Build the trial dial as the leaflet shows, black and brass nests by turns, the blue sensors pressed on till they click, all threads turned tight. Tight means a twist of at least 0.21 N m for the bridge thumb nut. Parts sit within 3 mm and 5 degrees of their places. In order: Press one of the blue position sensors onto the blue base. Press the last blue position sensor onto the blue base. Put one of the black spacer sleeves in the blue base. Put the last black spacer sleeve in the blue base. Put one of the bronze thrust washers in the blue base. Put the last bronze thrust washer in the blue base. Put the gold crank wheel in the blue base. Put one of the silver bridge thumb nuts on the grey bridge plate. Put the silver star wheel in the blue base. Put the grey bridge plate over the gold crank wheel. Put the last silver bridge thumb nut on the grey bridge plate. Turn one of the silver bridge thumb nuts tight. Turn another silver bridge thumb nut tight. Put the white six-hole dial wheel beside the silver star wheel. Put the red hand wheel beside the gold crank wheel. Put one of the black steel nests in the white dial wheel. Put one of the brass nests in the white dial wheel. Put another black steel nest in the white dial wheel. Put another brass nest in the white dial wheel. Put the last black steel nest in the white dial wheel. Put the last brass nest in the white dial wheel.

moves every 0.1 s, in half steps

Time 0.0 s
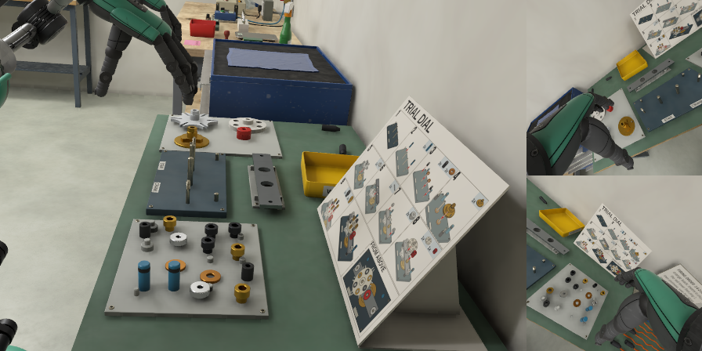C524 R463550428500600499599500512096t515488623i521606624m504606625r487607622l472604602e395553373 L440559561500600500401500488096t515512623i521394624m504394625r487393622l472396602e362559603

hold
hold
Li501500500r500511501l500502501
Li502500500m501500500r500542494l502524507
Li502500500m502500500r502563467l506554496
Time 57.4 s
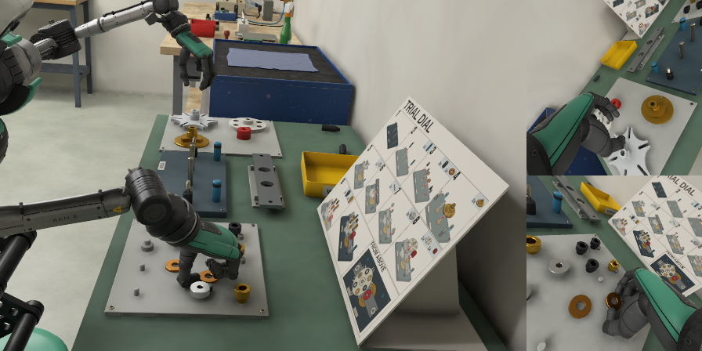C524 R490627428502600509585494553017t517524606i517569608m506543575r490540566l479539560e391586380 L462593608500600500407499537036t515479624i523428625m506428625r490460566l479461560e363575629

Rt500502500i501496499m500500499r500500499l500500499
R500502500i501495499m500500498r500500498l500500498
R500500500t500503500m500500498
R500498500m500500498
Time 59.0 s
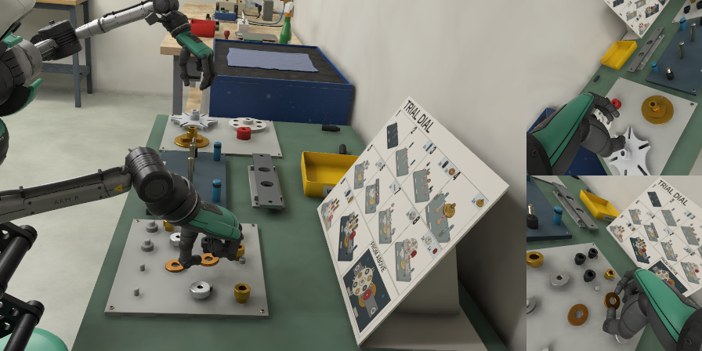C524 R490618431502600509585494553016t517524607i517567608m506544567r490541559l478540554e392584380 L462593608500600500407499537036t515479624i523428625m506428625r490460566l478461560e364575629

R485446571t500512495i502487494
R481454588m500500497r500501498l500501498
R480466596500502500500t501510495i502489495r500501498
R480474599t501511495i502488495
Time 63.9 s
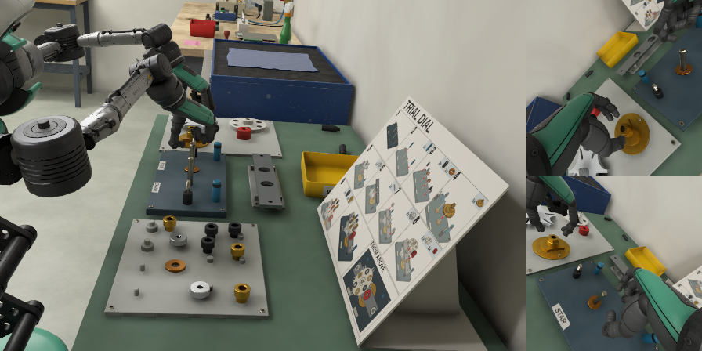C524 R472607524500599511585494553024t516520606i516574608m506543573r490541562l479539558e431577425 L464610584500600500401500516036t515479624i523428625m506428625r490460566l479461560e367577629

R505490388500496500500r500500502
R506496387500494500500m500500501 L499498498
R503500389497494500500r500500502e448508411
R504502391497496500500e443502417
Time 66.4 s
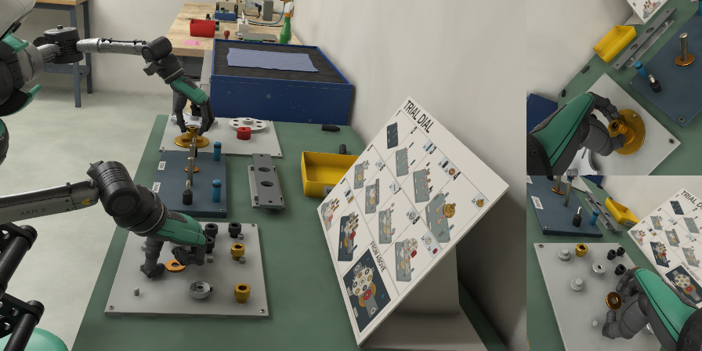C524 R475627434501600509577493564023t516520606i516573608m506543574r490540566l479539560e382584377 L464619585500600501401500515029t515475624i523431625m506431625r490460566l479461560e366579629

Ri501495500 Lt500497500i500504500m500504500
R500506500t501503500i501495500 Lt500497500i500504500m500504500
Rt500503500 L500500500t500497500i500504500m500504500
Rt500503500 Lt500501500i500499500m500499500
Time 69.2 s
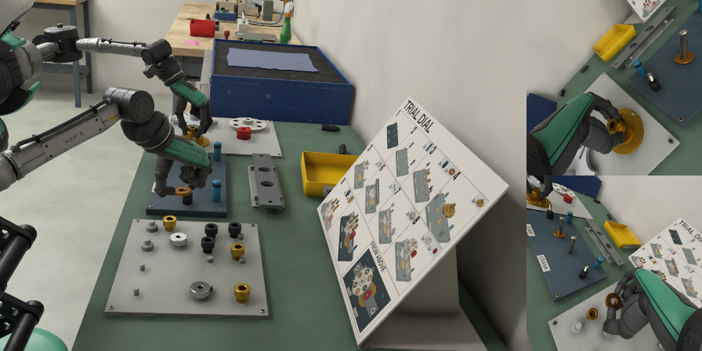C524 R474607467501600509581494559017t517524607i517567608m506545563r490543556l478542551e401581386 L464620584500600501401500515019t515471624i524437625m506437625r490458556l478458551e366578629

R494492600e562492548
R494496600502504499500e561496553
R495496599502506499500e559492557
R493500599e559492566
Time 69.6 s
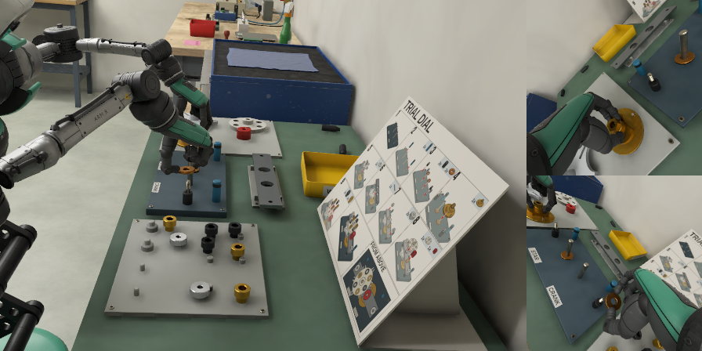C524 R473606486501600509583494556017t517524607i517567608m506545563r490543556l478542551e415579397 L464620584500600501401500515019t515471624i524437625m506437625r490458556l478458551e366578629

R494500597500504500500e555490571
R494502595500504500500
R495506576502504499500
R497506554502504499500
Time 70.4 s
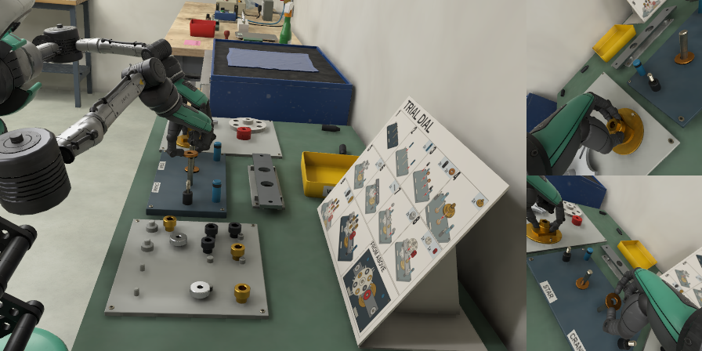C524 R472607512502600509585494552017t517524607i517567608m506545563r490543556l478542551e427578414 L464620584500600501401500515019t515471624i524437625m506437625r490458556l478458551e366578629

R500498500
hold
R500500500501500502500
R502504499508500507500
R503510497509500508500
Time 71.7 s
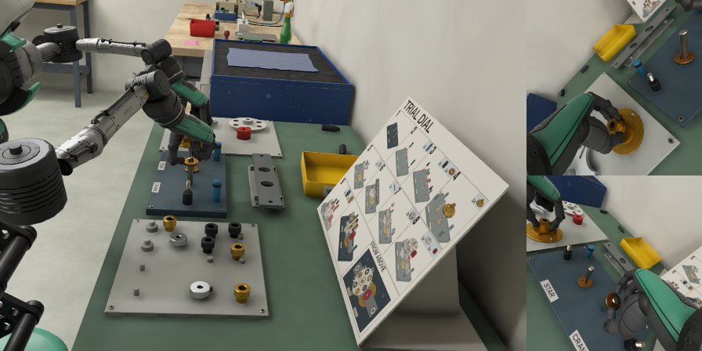C524 R472614512498599513585495552017t517524607i517567608m506545563r490543556l478542551e426582413 L464620585500600500401500515019t515471624i524437625m506437625r490458556l478458551e366578629

R500558500e498518494
R500556500t500508496i502491496
R499544498t500503499i501497499
R497530500t500499500i500501500
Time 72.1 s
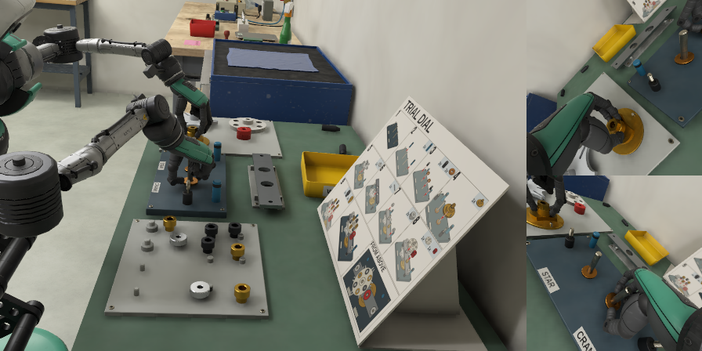C524 R472624512498599513585495552017t517524607i518567609m506545563r490543556l478542551e426586412 L464620584500600500401500515019t515471624i524437625m506437625r490458556l478458551e366578629

R498514501t500498500
Rt500497500i499502500
Rt499497500i499503500 L500492500
R500496500t499496500i499504500 L500482500
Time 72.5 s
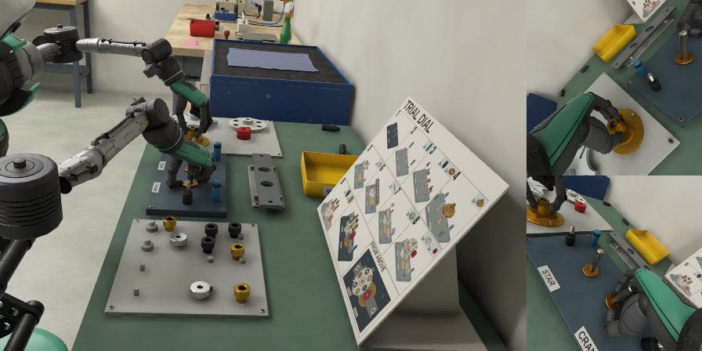C524 R472625512498599513585495552020t517522607i517569609m506545563r490543556l478542551e426587412 L464620585500600500401500515019t515471624i524437625m506437625r490458556l478458551e366578629

R499478498 L499464498
R499454498i500503500m500499502r500499502l500500501 L499450493
R499426498t501501500i500501500m500498506r500499504l501498503 L502434470
R499408496t501502499i500500499m500498507l501497504e502458506 L505426442
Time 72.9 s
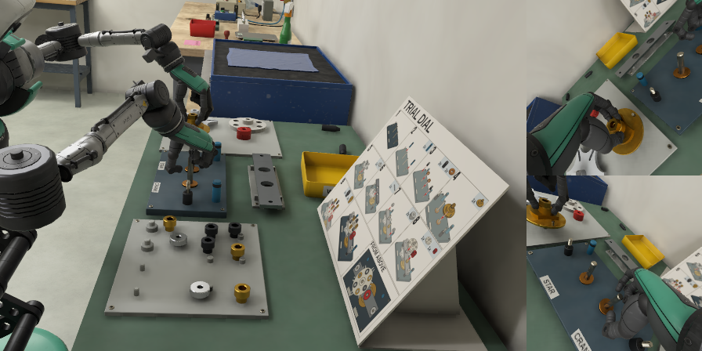C524 R472614512498599513585495552024t516519607i517573609m506544567r490542559l478540553e426583412 L464608580500600500401500515019t515471624i524436625m506437625r490458556l478458551e368576629

R501404479497500500500m500499507r500499506l500499504e496454495 L509438418
R502412458m500500505l500500503e488464482 L510456402
R504432432494500499500m500501504r500499505e478474466 L512474395
R503448415494500499500r500500502l501500502 L513480392
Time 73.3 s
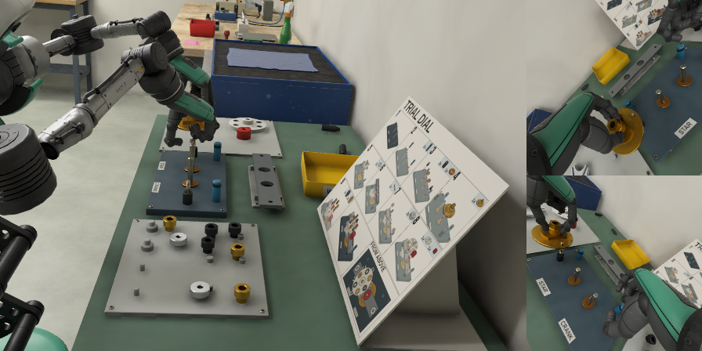C524 R473597501499599510585496552022t517521606i517572608m506544573r490540565l478540557e423575408 L467600559500600500401500515019t515471624i524436625m506437625r490458556l478458551e381569623

R503464405494500499500m500500501r500500502 L511488393e567470456
R502474401l500500502 L510490392500502500500e568468450
R503482399494500499500 L510494392e569470442
R502488398 L511496393e565472437
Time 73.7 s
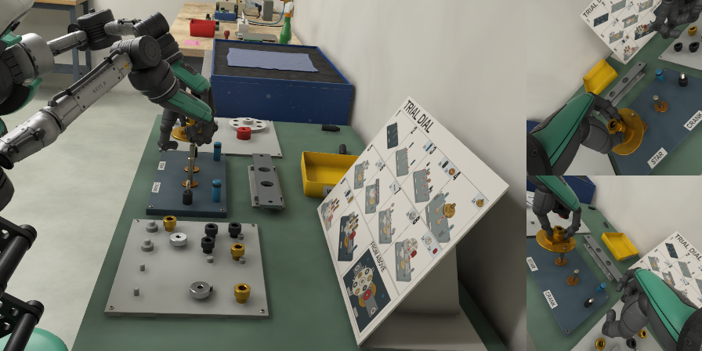C524 R473592480499600507585497552022t517521606i517572608m506543574r490541566l478540559e414575396 L469598536499600501401499516019t515471624i524436625m506437625r490458556l478458551e396563612

R502490398494502499500 L514498393e561474432
R502494398 L512500397
R503498399494500499500 L508506414
R505498398494500499500 L505506439
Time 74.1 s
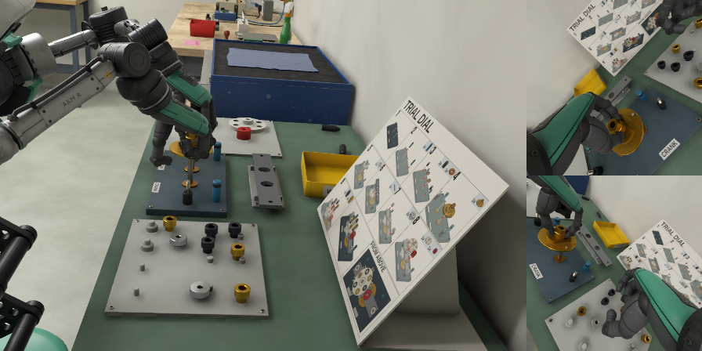C524 R474591458500600504586498552022t517521606i517572608m506543574r490541566l478540559e402577386 L472599516499600501401499516019t515471624i524436625m506437625r490458556l478458551e409559598

R503500399494500499500 L503504469
R503502405494500499500
R501504422496500501500
R502506445
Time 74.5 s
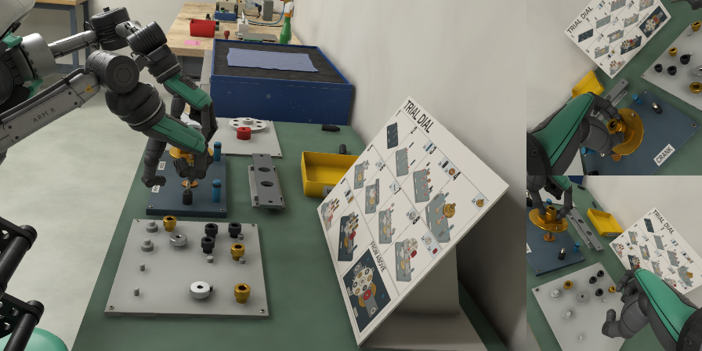C524 R474592440500600501586499552022t517521606i517572608m506543574r490541566l478540559e393579381 L472600513500600500401500516019t515471624i524436625m506437625r490458556l478458551e411559595

R502506470 L498498501
Lt502475491i498515495r500499500
hold
R498498501
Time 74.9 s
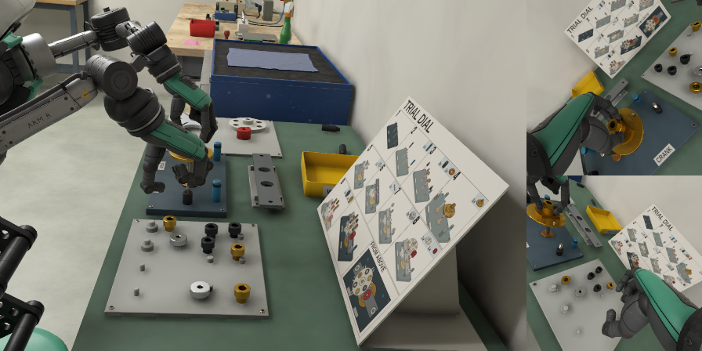C524 R474593437500600501586500551022t517521606i517572608m506543574r490541566l478540559e391579380 L472600514500600500401500516019t515471624i524437625m506437625r490457556l478458551e411559595

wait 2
Rt500500501i500501502m500500501
Rt500495509i500508511m500501512
Rt501484517i501520517m499512533
Rt499473515i504526513m499541546
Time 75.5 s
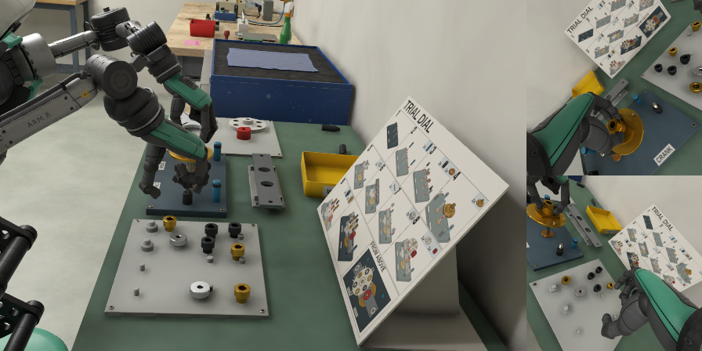C524 R474593437500600501586500551044t518510620i517589623m505549600r490541566l478540559e391579380 L472600514500600500401500516019t515471624i524437625m506437625r490457556l478458551e411559595

Rt500475507i506521504m501555535
Rt498484500i504509500m501543515
Rt498493499i503505499m501526502
hold
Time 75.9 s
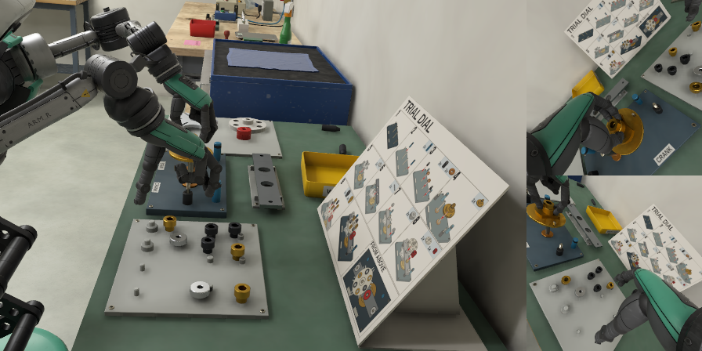C524 R474593437500600501586500551096t516489623i522605625m506601626r490541566l478540559e391579380 L472600514500600500401500516019t515471624i524437625m506437625r490457556l478458551e411559595

hold
Ri501500500 L497502497502498496500
L496506495502498493500
L496512495502498496500
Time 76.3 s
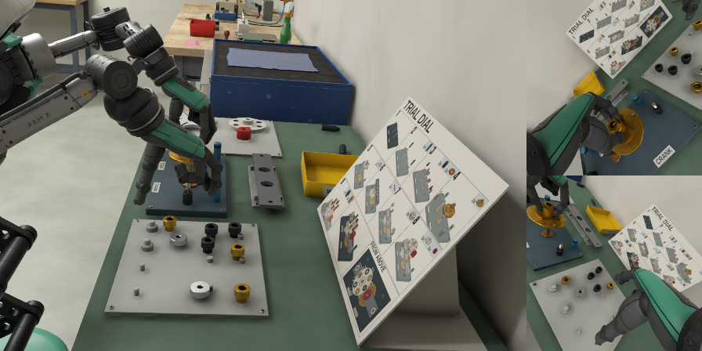C524 R474593437500600501586500551096t515488623i524606624m506606625r490541566l478540559e391579380 L472600513502600501401502515019t515471624i524437625m506437625r490457556l478458551e411559594

L499514498
L500510500
L498502501
hold
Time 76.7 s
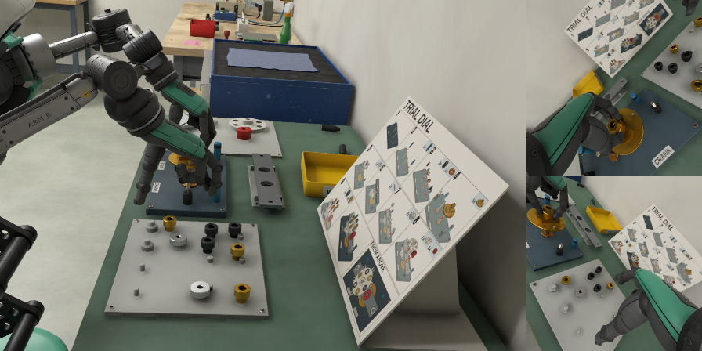C524 R474593437500600501586500551096t515488623i524606624m506606625r490541566l478540559e391579380 L472603513502600502401502514019t515471624i524437625m506437625r490457556l478458551e411560594

R498498501499500498500
hold
hold
R502494496500504500500t500507501i500497501m500497500e500492500 L499518498
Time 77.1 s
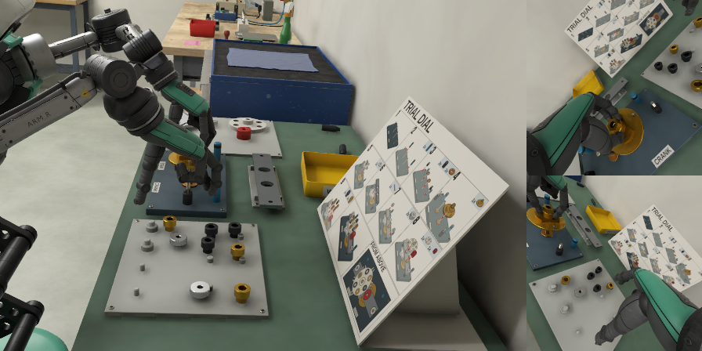C524 R474592437500600501586500551096t515488623i524606624m506606625r490541566l478540559e391579380 L472603513502600501401502514019t515471624i524437625m506437625r490457556l478458551e411560595

R506488488500506500500t500512501i500492501m500492500 L499540498
R510490481500510500500t500515501i500489501m500488500 L500552500e506518501
R515494475500512500500t500513500i500488500m500488500 L498552501t502481494i497511496m500509496e503514503
R519498466500514500500t500512500i500489500m500488500 L497542500t501493499i499504499m500503499
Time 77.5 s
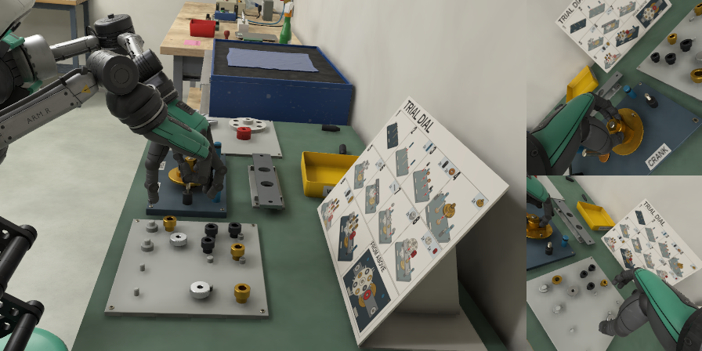C524 R477591432500600501590499544071t515506624i524591626m506592625r490541566l478540559e391577380 L471614513502600502401502514020t515471624i524437625m506436625r490457556l478458551e412563595

R523502461500516500500t500514500i500489500m500488500 L497528500t500501500i500499500m500499500
R523506461500518500500t500514500i500489500m500488500 L499514498t500501500i501499500m500499500
R524512463500518500500t500505500i500489500m500488500 L500502500t500502500i500499500m500499500
R521520465500518500500t500502500i500489500m500490500 Lt500502500i500498500m500498500
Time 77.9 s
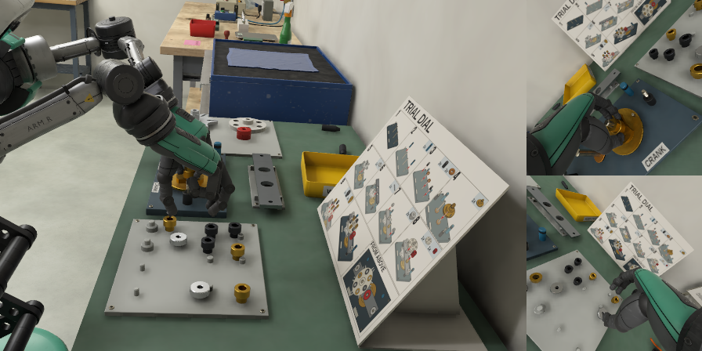C524 R482593424500600501595500532043t515518624i524577626m506577625r490541566l478540559e391578380 L471617513502600502401502514024t515473624i524435626m506434625r490457556l478458551e412564595

R519528469500518500500t500502500i500495500m500495500 L500494500t500505500i500494500m500495500r500501501l500501501
R517534473499518498500i500496500m500497500 L500476500t500504500r500501502
R514538479499518498500t500499500 L498456504t500501500i499498500m500498500r500502506l501502505
R507542484500516500500t501512498i499492499m500493498r500500499l501500499 L496446524t500502500i499498500m500497500r500501504l501501503
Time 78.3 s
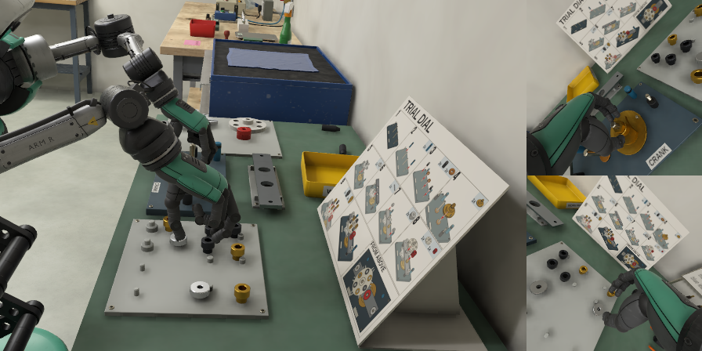C524 R486600418500600501598500520037t515520624i524571626m506572625r490541566l478540559e389579379 L471611514502600502401502514032t515477624i524430626m506430625r490459560l478460554e412563595

R506544488500516500500t500502500i500500499m500499500r500499500l501499500 L493446549l501501506
R504544492497518500500i500502500 L491462574i500498500r500502503e456492557
R503544495499518498500m500503501l500500501 L490480596r500502503e445504568
R503540497500516500500 L489492604r500501503l500500502e437516569
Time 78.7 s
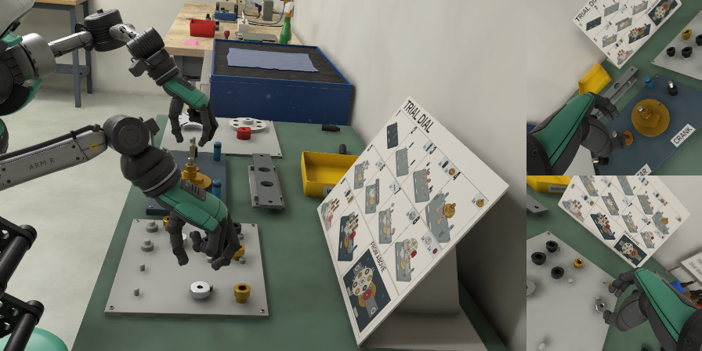C524 R487610417500600501600500507034t515522624i524572625m506571625r490540566l479539559e388581379 L470604531503600501401502514036t514479624i524428626m506427625r490461564l479461559e403562606

R502534499500512500500r500501500 L489496604e435522566
R500526500500510500500 L491498603r500499501e433522557
R499520498500508500500 L489496601500500503500r500499501e432522550
L488496603r500499501e431524545
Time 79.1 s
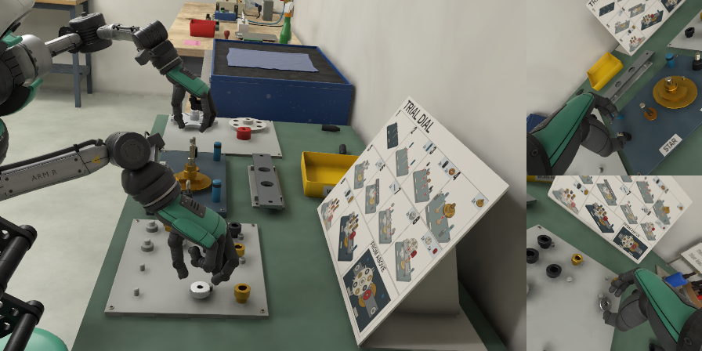C524 R487616416500600501600500500035t515522624i523572625m506572625r490541566l479539560e387582378 L467603553502600501401502514036t514479624i524428626m506427625r490460565l478461560e388567619

L489498604e432526540
R500498500 L491500603e434524533
L491500603e437522528
L491500603
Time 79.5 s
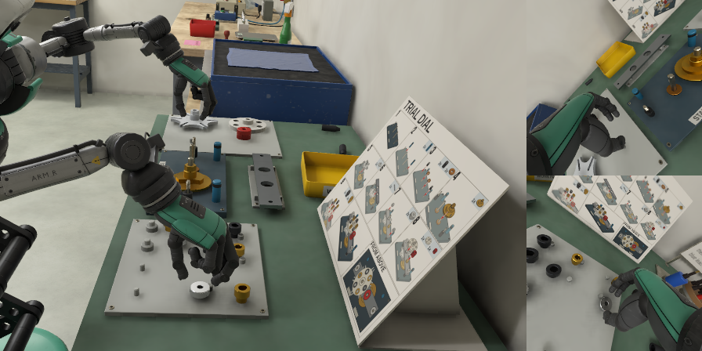C524 R487616416500600501600500500035t515522624i523572625m506572625r490541566l479539560e387582378 L465603575502600501401501514036t514479624i524428626m506427625r490460566l478461560e374572626

L489502601
L491502603498502501500
L489502604
L489504604
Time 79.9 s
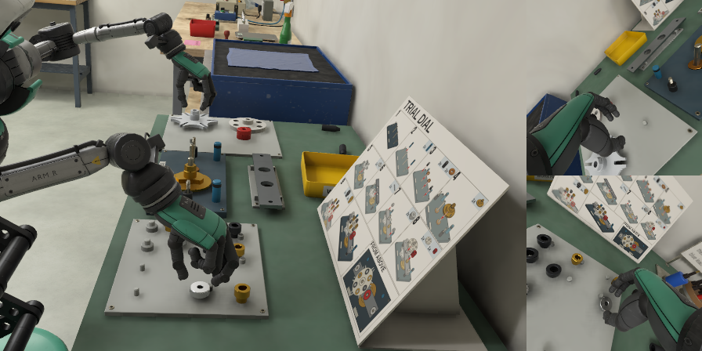C524 R487616416500600501600500500035t515522624i523572625m506572625r490541566l479539560e387582378 L463604598501600500401501515036t514479624i524428626m506427625r490460566l478461560e363577630

L489508601
L491510600501500502500
L493516596
L494524575
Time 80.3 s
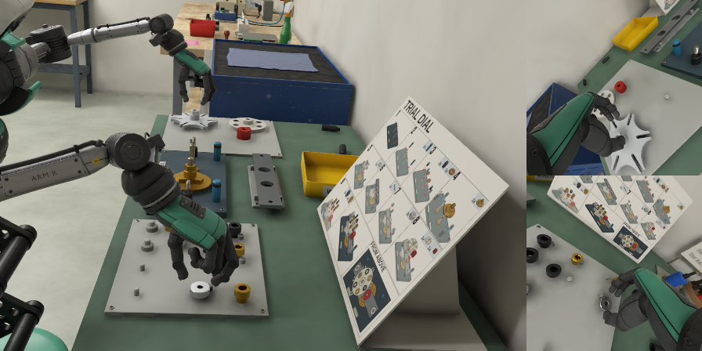C524 R487616416500600501600500500035t515522624i523572625m506572625r490541566l479539560e387582378 L461607619500600500401500515036t514479624i524428626m506427625r490460566l478461560e357579630

L493524549
L496516524
L501504507500500500500
L500500500
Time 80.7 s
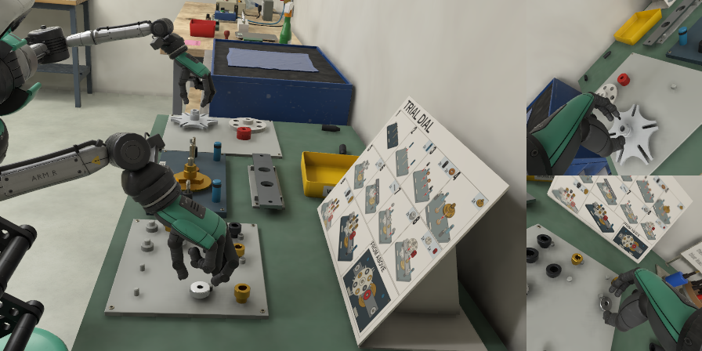C524 R487616416500600501600500500035t515522624i523572625m506572625r490541566l479539560e387582378 L461610623500600500401500515036t514479624i524428626m506427625r490460566l478461560e355580630

hold
R500502500 L499504498
R500514500 L500522500
R500528500t500503500i500497500m500497500 L500542500t501497500i500503500m500503500
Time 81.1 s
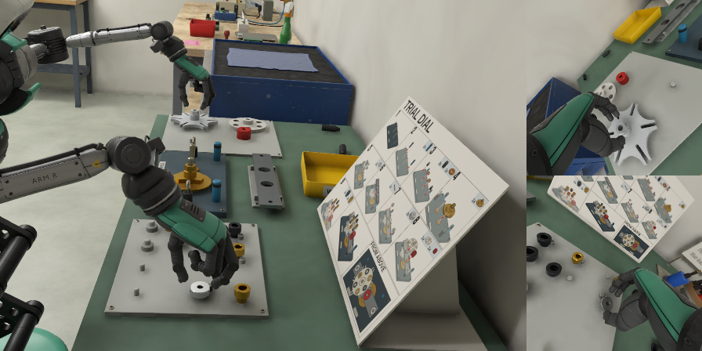C524 R487617416500600501600500500035t515522624i523572625m506572625r490541566l479539560e387582378 L461612623500600500401500515036t514479624i524428626m506427625r490460566l478461560e355580630

R499530498t500505500i500495500m500495500 L500546500500498500500t501495500i500506500m500505500
R499524498t500505500i500495500m500495500 L499536498m500505500
Rt500505500i500495500m500495500 L499520498t500496500i500506500m500505500
R498504501t500500499i500497500m500495500 Lt500497500i500506500m500505500
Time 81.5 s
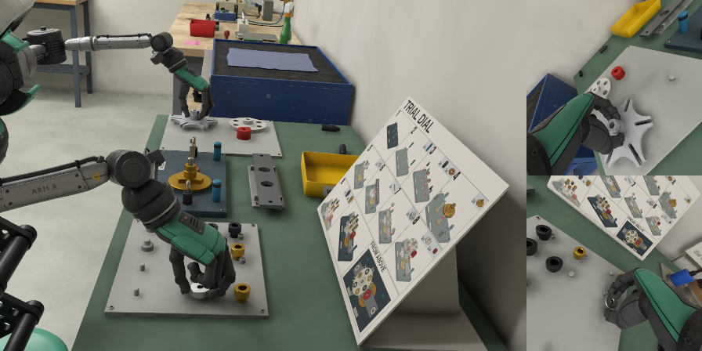C524 R487622416500600501600500500025t515526625i524567626m506567626r490541566l479539560e386583378 L460620623500600500401500514025t515474624i524434626m506433626r490460566l478461560e353581631

Rt500505499i500497499m500498499 Lt500497500i500506500m500505500
Rt501515496i499493498m500495497r500500497l500500498 Li500503499m500502499
Rt502524493i499489497m500492496 Lt501488497i499506498m500505498r500500498l501500498
Rt503524492i498488496m500490496r500500497l501500497 Lt502478493i498509497m500509496r500500497
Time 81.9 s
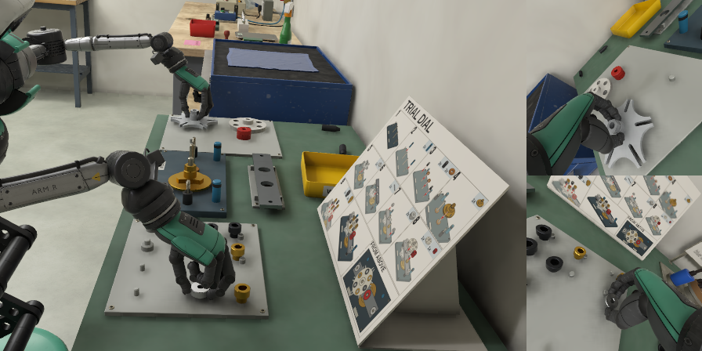C524 R487622416500600501600500500022t515529624i524567625m506566625r490541564l479539558e386583378 L461620623500600501401500514021t515472624i524438625m506436625r490460565l479461559e354581630

Ri498487496m500489496r500500497 Lt502476491i498511496m500510495r500500497l501500497
Rr500500497l501501498 Lt502476492i498513496m500512495r500500497
Rr500500497l500500498 Lr500500497l501500497
Rr500500497l500500498 Lr500500497
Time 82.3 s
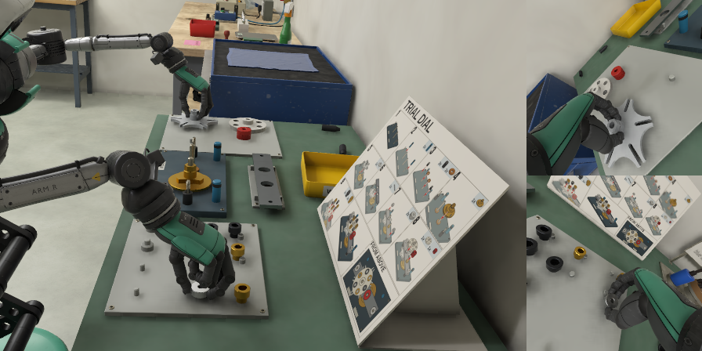C524 R487622416500600501600500500021t515529624i524567625m506565625r490540560l479540555e386583378 L461620623500600501401500514019t515471624i524438626m507436625r490460561l479461555e353581631

Lr500500497l500500498
Rr500501497l500501498 Lr500499497l500500498
L498494501
L498486501l500499498
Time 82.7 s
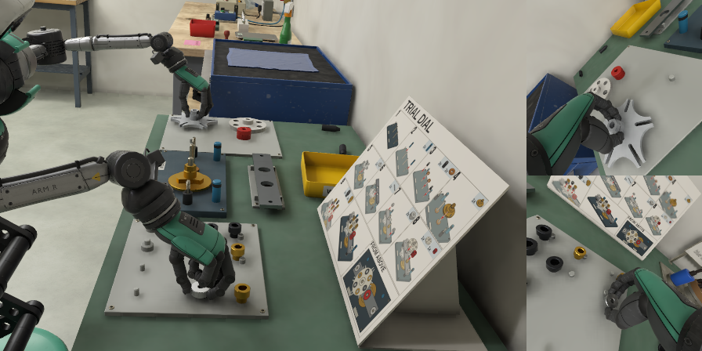C524 R487622416500600501600500500021t515529624i524567625m506565625r491541557l479540553e386583378 L460620623500600501401500514019t515471624i524438626m507436625r490459558l479461553e353581631

Rr499501499l500501498 L499472498r499499499
L499454496
L502438480
Rr500501499 L505432452t503476492r500499499l500499499
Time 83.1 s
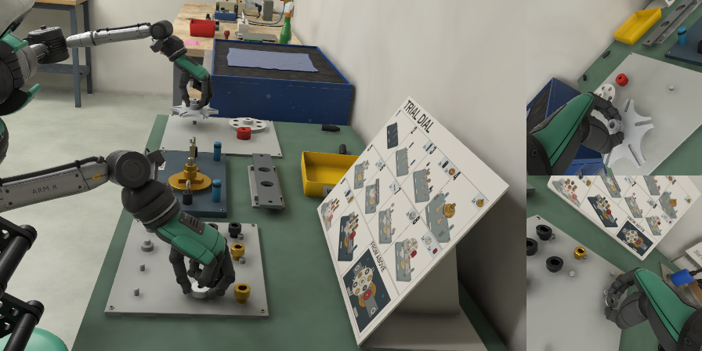C524 R487622416500600500600500500021t515529624i524567625m506566625r490542556l478541551e386583378 L461610620500600500401500514019t515471624i524438626m507436625r490459557l479459552e355580630

L506440425
L509456410
Re502500499 L510470402e533480496
L509478400
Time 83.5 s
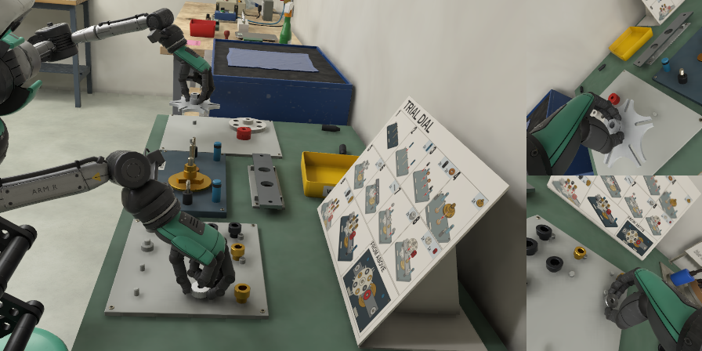C524 R487622416500600500600500500021t515529624i524566625m506565625r490543556l478541551e386583378 L463601601500600501401500514019t515471624i524438626m507436625r490458556l478459551e361577630

L509480400
L511488399
L511492399
L511494399e554476484
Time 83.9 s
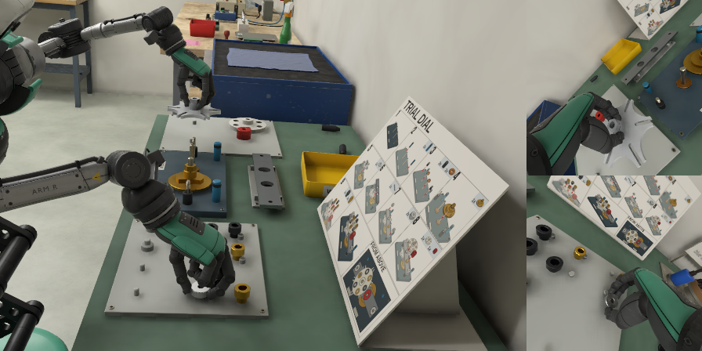C524 R487622416500600500600500500021t515529624i524566625m506565625r490543556l478541551e386583378 L465599582500600501401500514019t515471624i524438626m507436625r490458556l478459551e371573628

L509494397e556474477
L509494397e557472472
Rt502518494i499488496m499490496 L509498400e562474468
Rt502520493i499487496m499489496 L511498399e564472461
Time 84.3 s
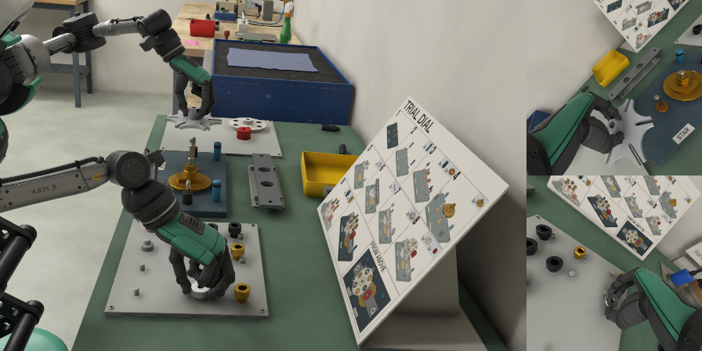C524 R487622416500600500600500500021t515529624i524566625m506565625r490543556l478541551e386583378 L468599557500600500401500514019t515471624i524438626m507436625r490458556l478459551e383567622

Rt502522493 L511498399e564476458
R498498501500500500500 L510498402e562474452
R498498501 L509500413
L504506432
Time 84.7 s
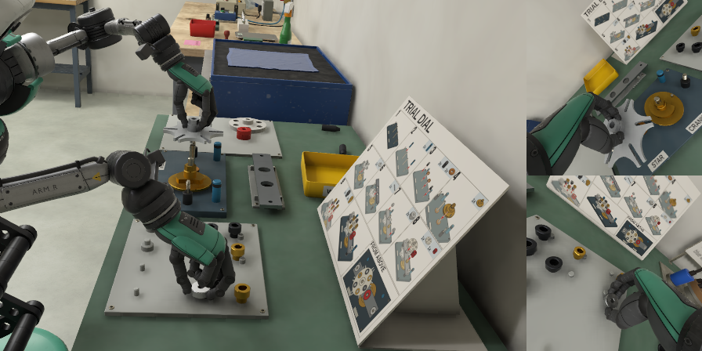C524 R487622416500600501600500500021t515529624i525566625m506565625r490543556l478541551e386583378 L470599537500600500401500515019t515471624i524438626m507436625r490458556l478459551e397562612

L502506458
L502502483
hold
hold
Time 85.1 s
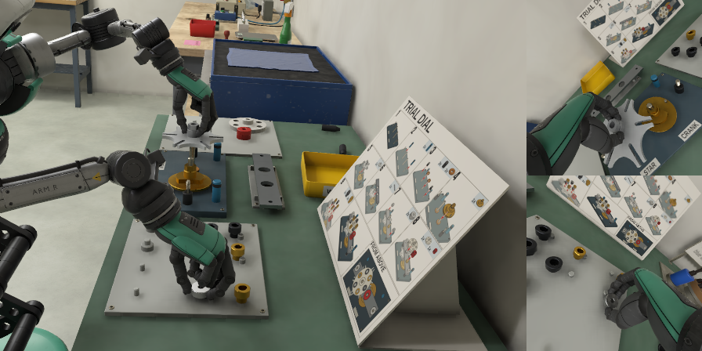C524 R487622416500600500600500500021t515529624i525566625m506565625r490543556l478541551e386583378 L470600533500600500401500514019t515471624i524438626m507436625r490458556l478459551e400562609

hold
hold
hold
L497496503
hold
